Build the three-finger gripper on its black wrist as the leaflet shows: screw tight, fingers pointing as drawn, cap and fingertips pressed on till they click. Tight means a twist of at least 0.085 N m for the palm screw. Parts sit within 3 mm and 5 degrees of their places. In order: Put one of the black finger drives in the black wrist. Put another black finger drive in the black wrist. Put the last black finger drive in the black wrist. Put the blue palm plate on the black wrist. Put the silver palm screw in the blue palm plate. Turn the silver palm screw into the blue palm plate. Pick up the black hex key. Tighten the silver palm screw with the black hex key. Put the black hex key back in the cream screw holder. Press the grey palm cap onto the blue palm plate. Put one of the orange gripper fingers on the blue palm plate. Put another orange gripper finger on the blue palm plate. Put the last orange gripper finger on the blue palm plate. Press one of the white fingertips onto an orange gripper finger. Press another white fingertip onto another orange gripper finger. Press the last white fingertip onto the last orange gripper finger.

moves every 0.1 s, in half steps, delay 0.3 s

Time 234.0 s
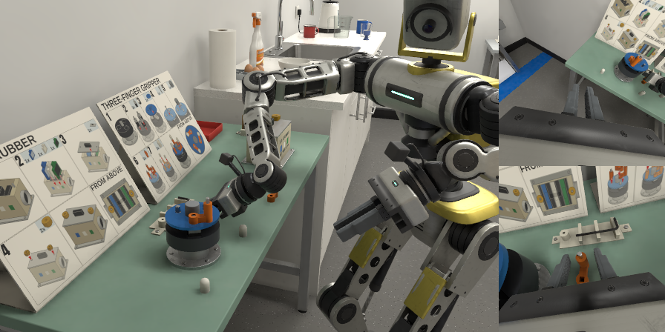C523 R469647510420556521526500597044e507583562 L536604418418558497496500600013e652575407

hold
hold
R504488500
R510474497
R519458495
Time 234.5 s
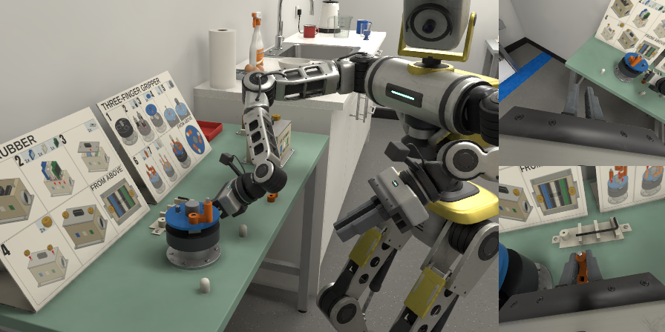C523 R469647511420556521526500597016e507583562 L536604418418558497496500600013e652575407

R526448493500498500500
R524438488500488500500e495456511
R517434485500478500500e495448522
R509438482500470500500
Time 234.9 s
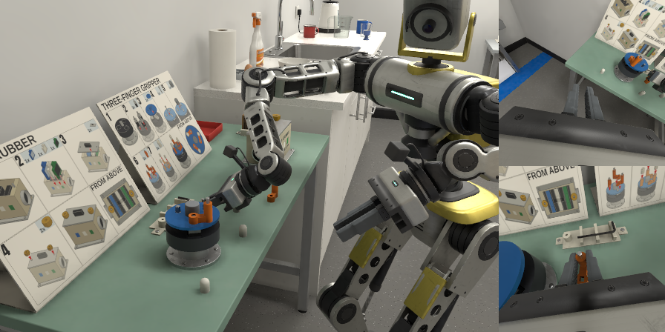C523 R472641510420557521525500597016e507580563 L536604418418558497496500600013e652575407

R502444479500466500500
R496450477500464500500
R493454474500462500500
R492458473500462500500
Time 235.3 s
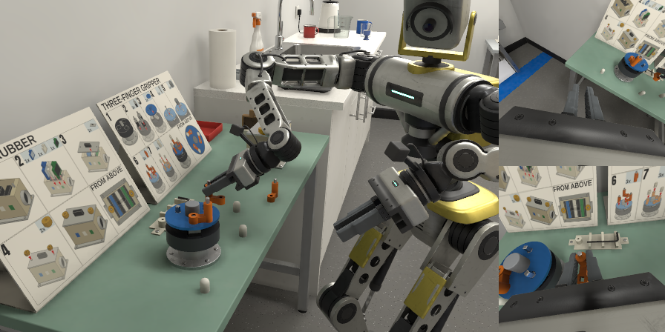C523 R476628506418557507508500600016e506571567 L536604418418558497496500600013e652574407

R490462472500462500500
R489466470500462500500
R489468470500464500500e504478532
R488470471500464500500e505480530
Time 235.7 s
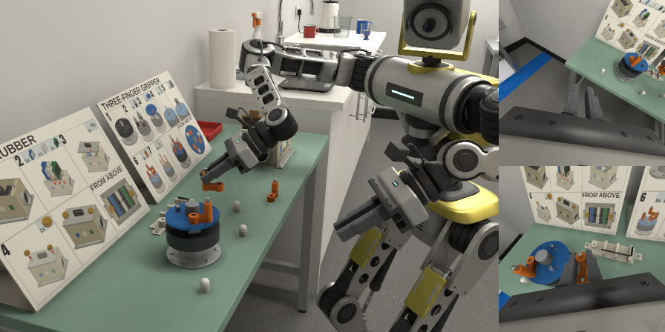C523 R474618501419557484481500598016e506564576 L536604418418558497496500600013e652574407

R486470471498462499500e506482533
R485472468498462499500
R485476468500464500500
R485476468500464500500
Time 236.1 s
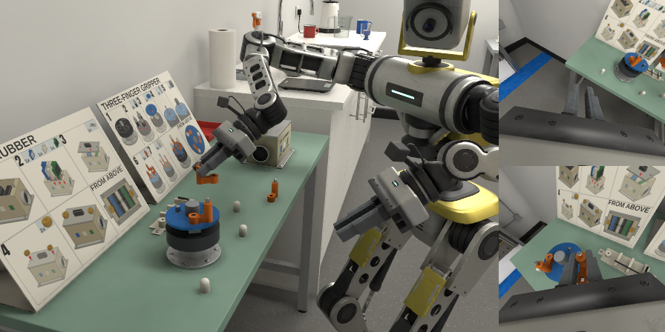C523 R472611494427557463455500589016e507559583 L536604418418558497496500600013e652574407

R485478468500462500500
R483482467500462500500
R484484465500462500500e504478491
R484488465500464500500
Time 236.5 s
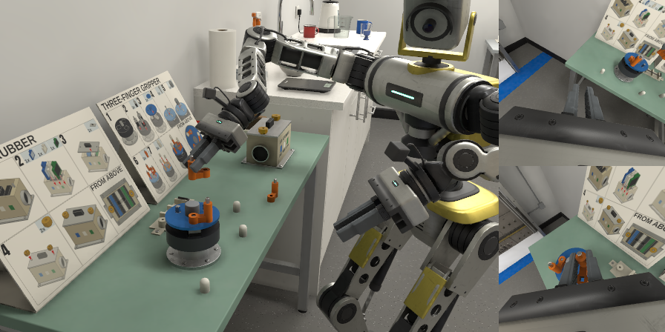C523 R468606487439557444432500574016e508557587 L536604418418558497496500600013e652574407

R482490465500466500500e501488477
R481498467500466500500e495514476
R480504468499468502500e488546482
R484514470499468502500e483576482
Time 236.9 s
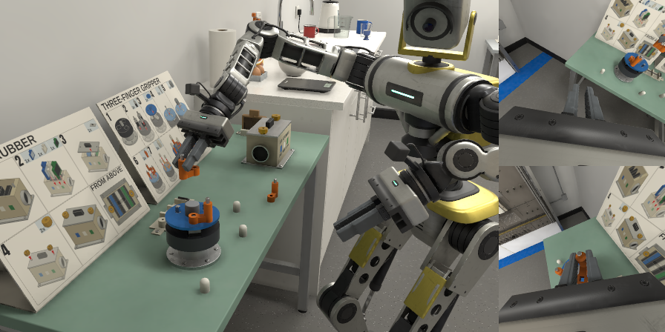C523 R465603481455557432417500555016e508553586 L536604418418558497496500600013e652574407

R486530475500466500500e487590480
R490540481500468500500e491586475
R496542488497472501500e496568477
R500536494497478501500e499546480
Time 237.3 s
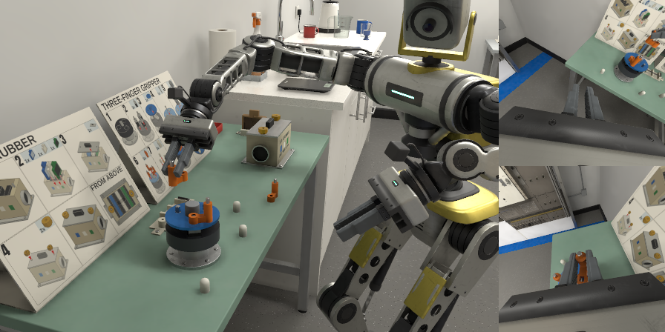C523 R461605473474557422405500532016e506562581 L536604418418558497496500600013e652574407

R503528497499482502500e503534488
R503518497502488501500
hold
hold
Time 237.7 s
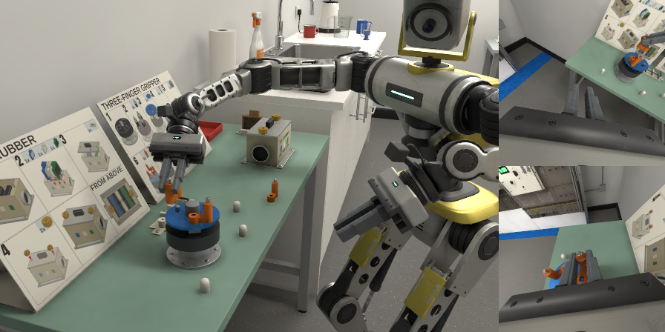C523 R460613471490556418401501513016e505577577 L536605418418558497496500600013e652574407

R500500500
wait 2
R502508501497498501500
R502514501
R502516501
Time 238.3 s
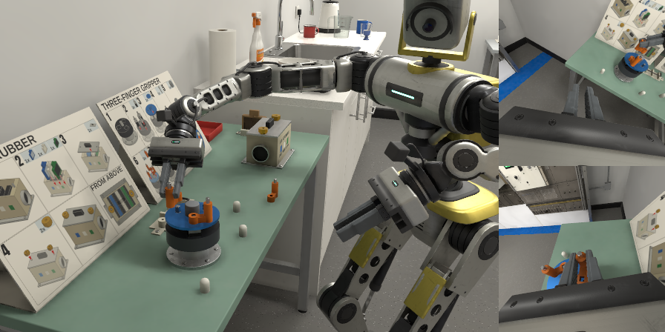C523 R460615471492557418400500509016e505579575 L536604418418558497496500600013e652574407

R500510500
R500510500
R500512500
R500514500
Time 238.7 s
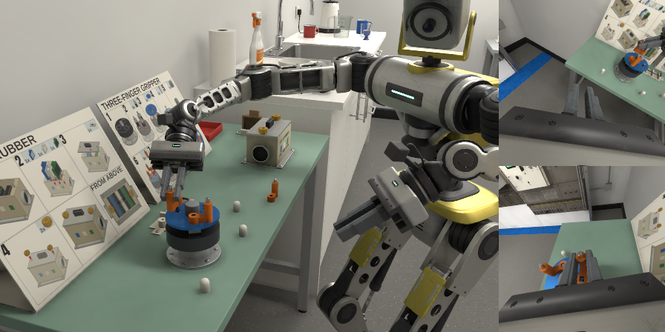C523 R460617471493556417400500509016e506581575 L536604418418558497496500600013e652574407

R500514500
R500514500
R500514500
hold
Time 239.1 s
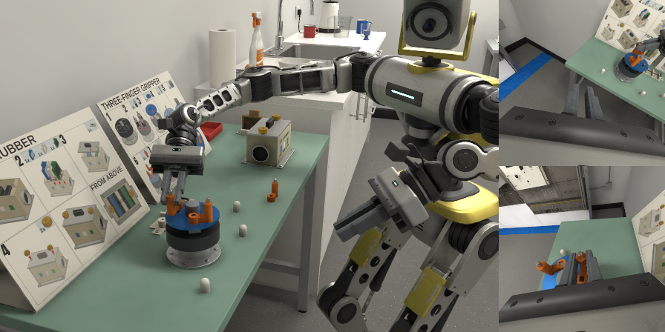C523 R460620471493556417400500509016e506582575 L536604418418558497496500600013e652574407

hold
hold
L497506523500504500500
R500500500500500500514 L493512549500508500531
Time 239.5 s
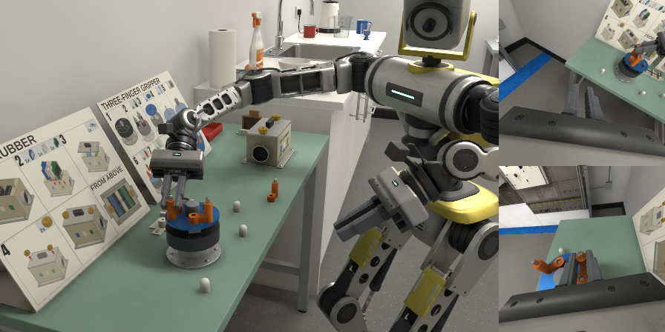C523 R460622471493556417400500509016e506584575 L536604418418558497496500600013e652574407

L490516573500512500500
R500496500 L487520590500516500500
R501482509 L487520602500522500500
R501466518 L486520609500524500500
